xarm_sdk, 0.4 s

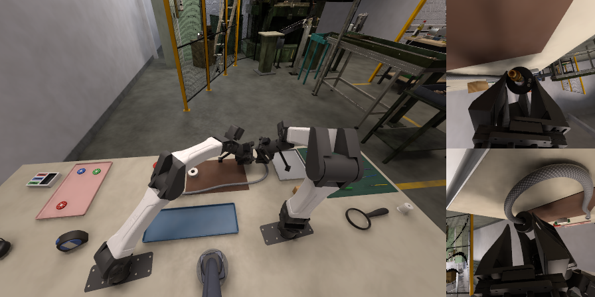R 386 -304 875, 44 58 -69, -81 58 -3, 44. L 412 -253 856, 0 -78 -63, 90 -27 33, 50. Camera -81 -17 1468, 69 -15 -71, -21 -98 0
right.set_servo_cartesian([385.8, -303.9, 875.3, -177.6, 46.4, -124.0])
right.set_gripper_position(498)
left.set_servo_cartesian([412.0, -253.0, 856.1, 152.1, 44.6, 53.3])
left.set_gripper_position(563)

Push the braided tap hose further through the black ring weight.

right.set_servo_cartesian([369.0, -316.6, 871.6, -181.0, 40.4, -147.8])
left.set_servo_cartesian([411.9, -252.9, 856.1, 152.1, 44.6, 53.2])
left.set_gripper_position(449)
